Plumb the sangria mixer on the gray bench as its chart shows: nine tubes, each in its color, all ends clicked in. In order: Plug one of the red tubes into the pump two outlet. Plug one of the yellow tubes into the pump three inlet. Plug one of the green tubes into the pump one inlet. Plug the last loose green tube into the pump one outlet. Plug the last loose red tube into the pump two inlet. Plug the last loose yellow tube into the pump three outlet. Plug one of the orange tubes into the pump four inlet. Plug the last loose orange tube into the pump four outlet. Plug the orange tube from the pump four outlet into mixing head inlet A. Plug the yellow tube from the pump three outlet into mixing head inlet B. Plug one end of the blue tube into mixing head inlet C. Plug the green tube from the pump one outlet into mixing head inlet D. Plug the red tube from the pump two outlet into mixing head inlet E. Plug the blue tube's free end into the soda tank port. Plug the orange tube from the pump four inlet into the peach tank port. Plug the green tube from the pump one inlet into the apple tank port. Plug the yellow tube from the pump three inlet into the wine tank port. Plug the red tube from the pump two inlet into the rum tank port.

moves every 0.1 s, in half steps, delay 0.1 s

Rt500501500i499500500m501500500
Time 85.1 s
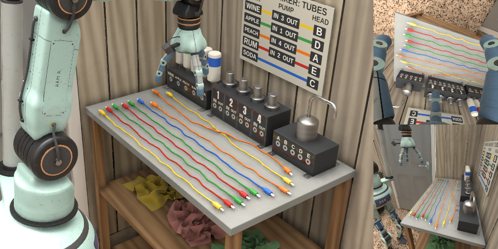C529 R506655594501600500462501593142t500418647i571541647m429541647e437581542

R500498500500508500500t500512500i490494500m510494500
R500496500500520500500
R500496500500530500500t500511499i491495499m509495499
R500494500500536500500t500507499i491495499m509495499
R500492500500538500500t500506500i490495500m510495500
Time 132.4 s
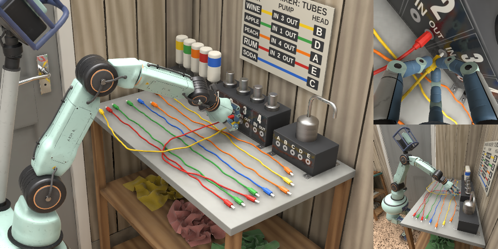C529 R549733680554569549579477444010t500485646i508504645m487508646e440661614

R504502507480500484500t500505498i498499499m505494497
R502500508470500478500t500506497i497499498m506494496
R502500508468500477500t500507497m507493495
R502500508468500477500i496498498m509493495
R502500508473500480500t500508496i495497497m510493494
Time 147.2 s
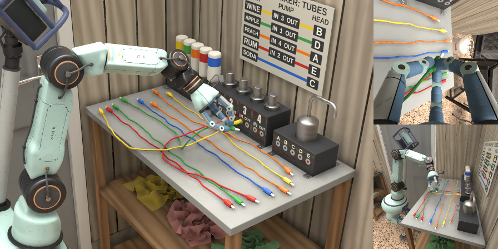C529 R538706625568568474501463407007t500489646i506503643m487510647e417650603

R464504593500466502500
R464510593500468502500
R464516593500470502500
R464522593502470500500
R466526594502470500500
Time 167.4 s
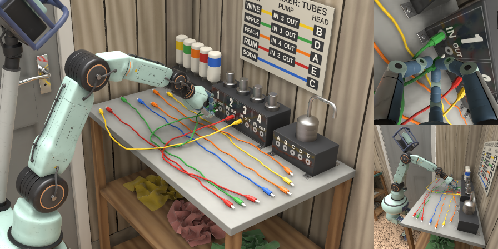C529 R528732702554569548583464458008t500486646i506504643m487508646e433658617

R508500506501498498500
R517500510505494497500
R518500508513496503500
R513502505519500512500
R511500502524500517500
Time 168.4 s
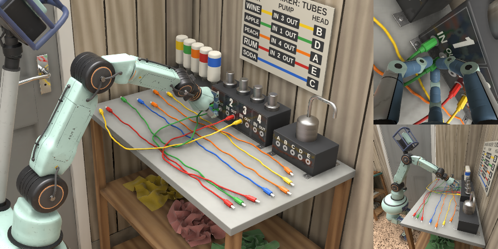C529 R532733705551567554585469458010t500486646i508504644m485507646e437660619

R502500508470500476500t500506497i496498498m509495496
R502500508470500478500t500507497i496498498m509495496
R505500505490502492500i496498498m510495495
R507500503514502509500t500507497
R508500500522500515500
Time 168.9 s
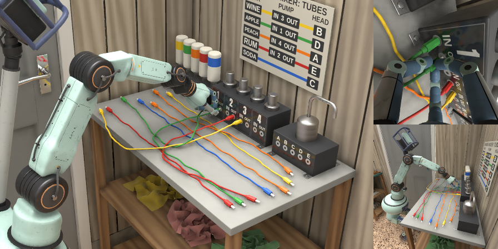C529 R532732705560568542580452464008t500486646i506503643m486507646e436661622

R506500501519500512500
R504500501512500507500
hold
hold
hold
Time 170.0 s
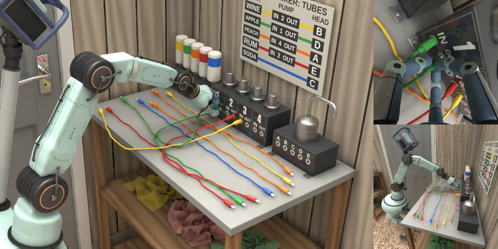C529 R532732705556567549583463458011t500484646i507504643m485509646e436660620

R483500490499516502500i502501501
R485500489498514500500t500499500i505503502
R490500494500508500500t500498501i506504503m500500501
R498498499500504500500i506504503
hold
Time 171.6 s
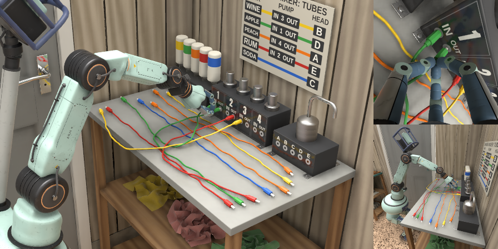C529 R528732702560568542577463448002t500491647i508505647m493505648e433658618

Rt500502499i499500500m507495499
Rt500510495i491495495m511493493
Ri490494494m512493492
hold
hold
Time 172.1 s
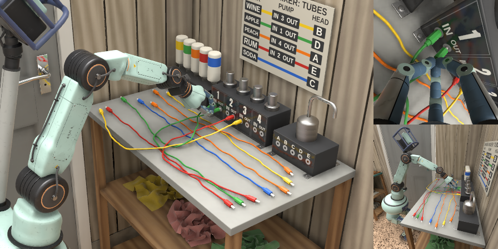C529 R528732702560568541577463448000t500492648i506504647m494504649e432658618

Rm511493493
R502500501
hold
R502500501502500501500
R504500501507500504500
R509500504510500506500
R512498507507500504500
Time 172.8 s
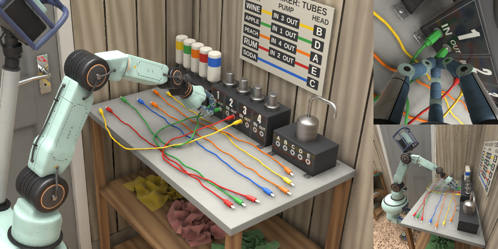C529 R528732702558568544578467447000t500493648i506504647m494504649e433658618

R515498511
R520496514
R520498516492500494500
R516502517483500488500t500510495m513494493
R514500517479500482500
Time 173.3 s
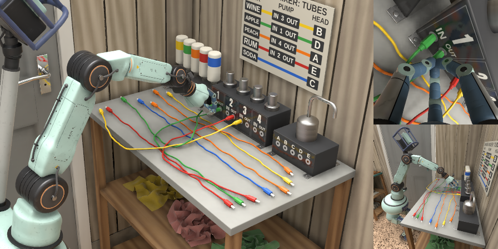C529 R530731703558569543578467447000t500492648i505503647m492503649e434660620

R514502515482500484500
R513502513497500495500
R514504507512500507500
R508500500516500509500
R501498498513500505500
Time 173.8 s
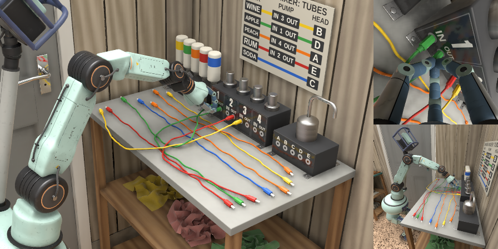C529 R531731704561569538577460450000t500492648i505503646m491503649e435661622

R500500498
R500500500
Ri492494495m514493492
Rt500511495i490494494m515493491
Ri490493494m516492491
R498498499t500505496i496496496m510496493
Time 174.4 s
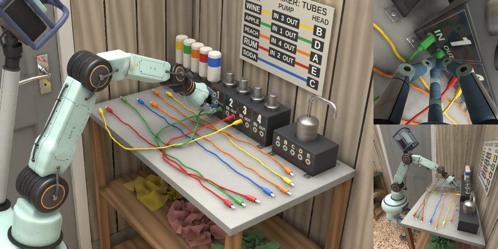C529 R531731704560568541577463448000t500493648i504504647m492503649e434660620

Rt500494498i506502499m498502497
R493494496t500486499i513506500m490507498
R488492493i512507501m489508500
R485486489m491506500
R482480486m495503500
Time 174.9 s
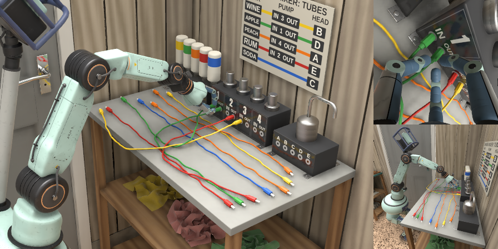C529 R529729703560568541577463448017t500482647i514508646m486508646e433659619

R480474476500506500500t500499500i502501500
R481470463500514500500
R487470443500522500500
R493474426500528500500
R498482412499532502500
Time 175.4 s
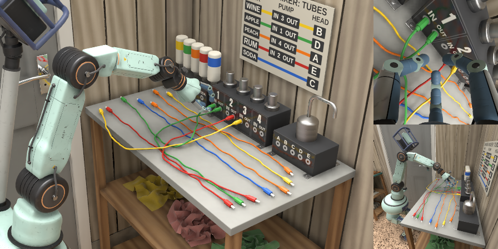C529 R525722692565568534570463439026t500479647i518511647m482511646e426654612

R503488407499536502500
R507494404498538500500
R508496404498538500500
R508498402498538500500
R508502402498536500500
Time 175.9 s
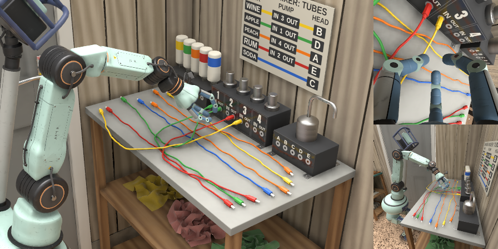C529 R526719666572568511547464419026t500479647i518511647m482511646e418650604

R508504402498536500500
R508502404500538500500
R509504406498536500500
R508504404498536500500
R507506406498538500500
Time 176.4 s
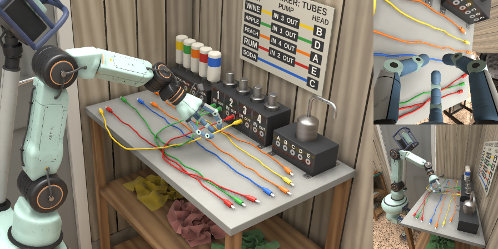C529 R528720638572569487518464409026t500479647i518511647m482511646e414649601

R507508406498538500500
R507508406498536500500
R507508404498536500500
R505512405498536500500
R507516404498538500500
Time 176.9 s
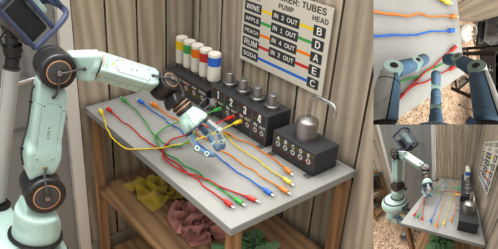C529 R529721612563568464487464408026t500479647i518511647m482511646e414649601

R507520406498536500500
R509526406500536500500
R511534413500532500500
R512538429498526500500
R512536452498516500500
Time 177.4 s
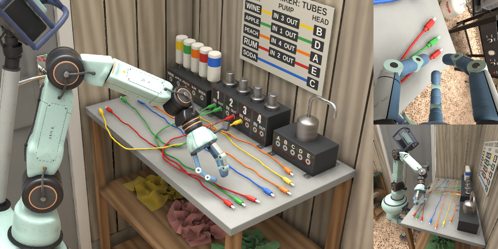C529 R530728587549569446459464416026t500479647i518511647m482511646e420650603

R510534471498510499500
R505520487
R501506498500502500500
hold
R500500500
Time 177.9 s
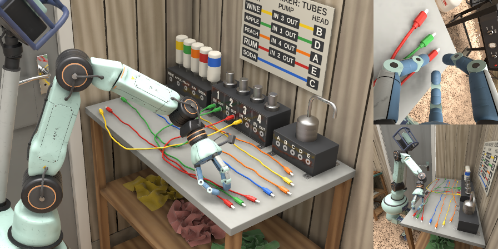C529 R532734581545568443453463420026t500479647i518511647m482511646e426652604

R501502498
R506506492500504500500
R513510485500506500500
R516514482500506500500
R513518485500504500500
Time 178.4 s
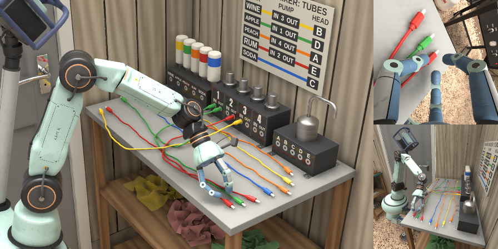C529 R534736579544568441451463421026t500479647i518511647m482511646e429653604

R508520490
R503518495
R500518500
R500516500
R500510500500502500500
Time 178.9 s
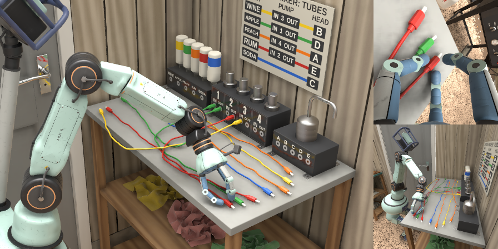C529 R535740577543568441450463421026t500479647i518511647m482511646e433655605

Rt500499500
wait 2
R500506498t500504501i495497500m508495500
hold
R498508499m504497500
R498508499t500499501i495497500
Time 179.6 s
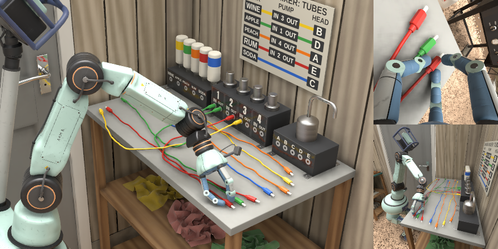C529 R535741577543568441449464422017t500484646i516509647m486508647e433655605

R500508498t500501499i497498498m504497497
R500510498t500504498i493496496m508494495
Rt500507497i491495494m512491493
hold
hold
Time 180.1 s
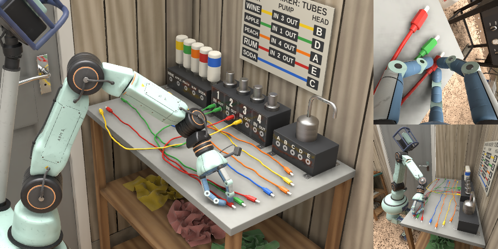C529 R535742577543568441449464422009t500487645i508505644m488509646e434655605

R497504497
R497496497i496498498
R498484499
R500470500t500505498i499500500m507491496
R500464500t500504498i501502501m505492497
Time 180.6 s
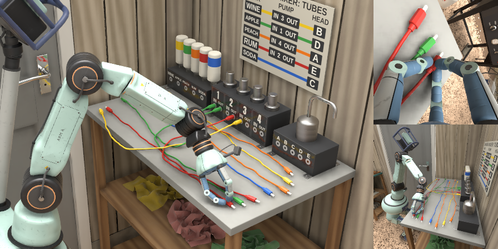C529 R535741577543568441449463422007t500486646i506504643m489509646e433655605

R502470500
R500478500m505492496
R500488500t500503499i503501501m503494498
R500494500
Ri502500501m502495498
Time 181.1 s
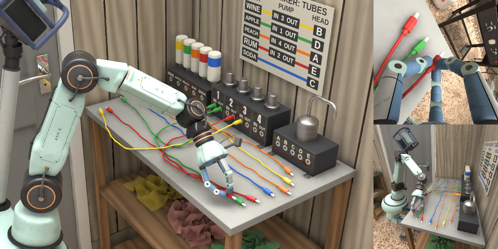C529 R535734577542568440449463422009t500485646i507505644m488508646e430654604

Rt500504498
R500498502500498500500
R496484507500492500500
R489464515499484502500
R484448526499476502500
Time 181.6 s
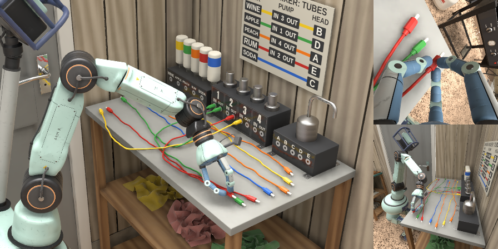C529 R535732577544568442451463421011t500485646i509506645m487508647e428653604

R484440537499470502500i499499499m504494497
R482436545499466502500
R482436554499464502500t500505498i498499499m505493497
R484442565499462502500i498499499m506493496
R488450573500462500500t500506497i497498498m507492495
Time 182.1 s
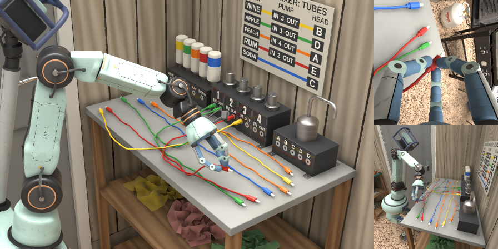C529 R531718587556568453473461412010t500485646i509505644m488508646e413649601

R488458581500462500500t500507497i496498498m508491495
R489466587500464502500t500508496i496498498
R491476592500464502500m508491495
R492486598500462500500i499499499
R491496603498464500500
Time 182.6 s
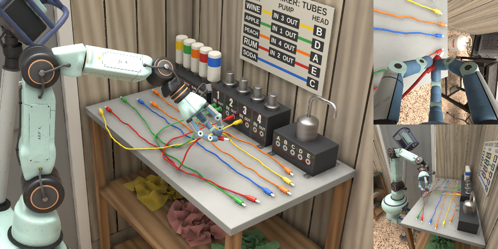C529 R528706609568568474505460409007t500485646i506503642m488507646e404647598

R492504607498464500500
R493514604496466501500
R493520602496468501500
R493526602496468501500
R493530602494468501500i499499500m508490494
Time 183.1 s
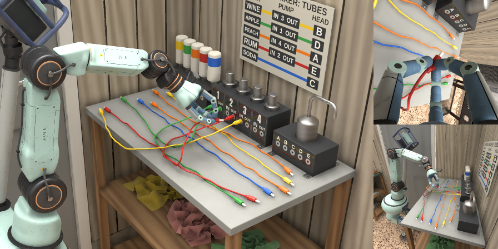C529 R526706638573568495534456417007t500485646i506503642m488507646e408648597

R494536600494470499500
R496540599493470497500
R500542597493472497500
R506546595496472499500
R513550591495472497500
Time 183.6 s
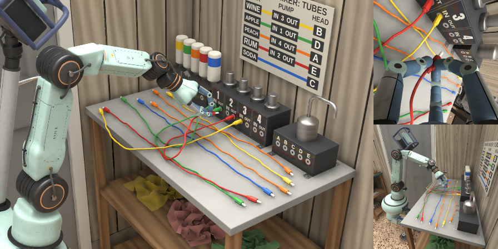C529 R525716669572568512557450435007t500485646i505503642m488507646e418650604

R520554586493472497500
R525552572495476497500t500508496i501500500m508489494
R530544557497480497500
R529534538500486498500
R523524521500492500500
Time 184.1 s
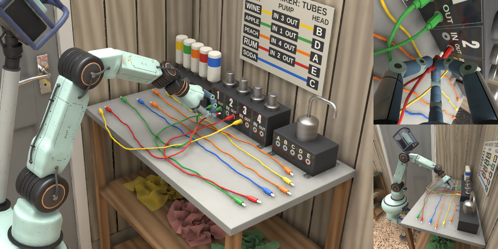C529 R530729691569567525569446452007t500485646i506503642m488507646e430657616

R512512509500496500500t500506497i501501501m506490495
Rt500505498i503502502m505492496
Rt500503499i505503503m503495498
Ri502502502
Rt500504498i501501500
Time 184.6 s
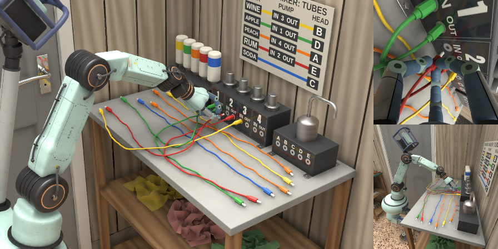C529 R533733694569568527571446455010t500485646i509505644m488507646e433659619

hold
R505498503
R515498511498502500500
R519500512503504505500
R516500509515502513500
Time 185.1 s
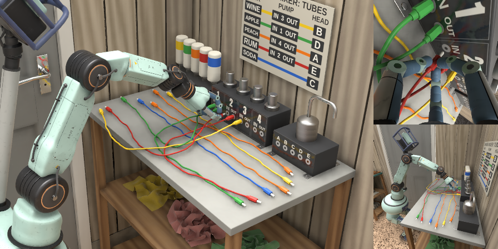C529 R535732695569568527571446455011t500485646i509505644m488507647e434660620

R511498504522500515500
R509498502524498517500
R507500503512500507500
R505500505489500490500i499499500m504495497
R502502510473500482500i498499499m507496496
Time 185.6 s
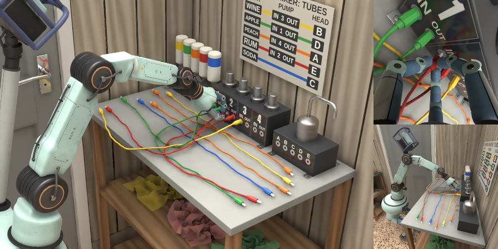C529 R538732696561570536576461447011t500485646i509506644m487507647e436661620

R500502510468500479500t500505498i497498499m508496496
R502500508468500477500t500506497i496498498m509495495
R502500508467500475500t500507497i496498498m510494495
R504502507482500486500t500507497i496498498m511493494
R505500503509500504500
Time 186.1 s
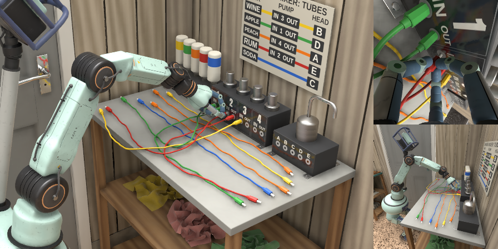C529 R538732697574565518566435463008t500486645i507504643m488508646e437663625

R508500498522502513500
R506498499522500513500
R504498501514500509500
R504500501
hold
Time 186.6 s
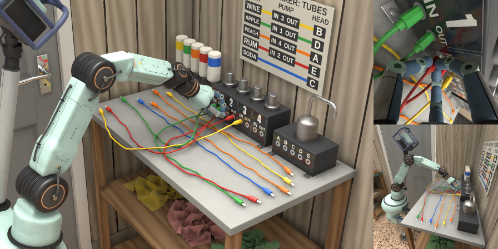C529 R538732697569568526571445455007t500486645i506504643m489508646e437662623

hold
R500500500t500504498i498499499m505496497
R498500500t500501500i499500500m501500500
R496500499502500501500t500498500i502501500m498501500
R495500495505498503500
R489500490507496504500
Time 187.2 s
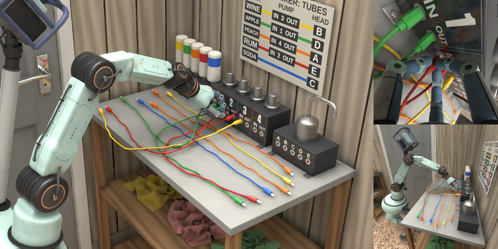C529 R538732697568568527571447454010t500484646i507504643m488510647e436662622

R485500487509496504500
R483500488512496506500
R485502487512496506500i504502501m498500500
R492500492t500499501i506503503
Ri506504503
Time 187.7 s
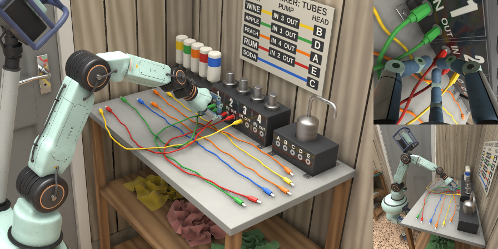C529 R534732694564568536575454452013t500484645i510505643m486509646e433658618

Rt500499501m498500501
Rt500499500i503502501
Rt500505500i498499501m503497500
R498500500t500505500m504497500
R498500499m505497500
Rt500505500i496498500m505498500
